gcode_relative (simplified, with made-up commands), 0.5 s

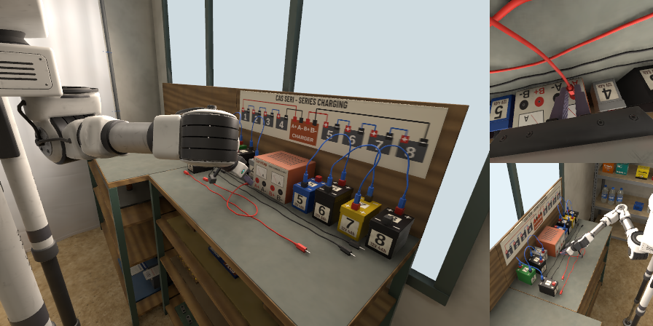R 753 -13 49, 70 1 -71, -1 100 0, 13. Base. Camera 236 -636 410, 59 74 -33, 79 -61 4

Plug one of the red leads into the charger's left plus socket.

G91 G1 X17.6 Y0.0 Z-0.2 A0.0 B0.0 C0.0 S0.2
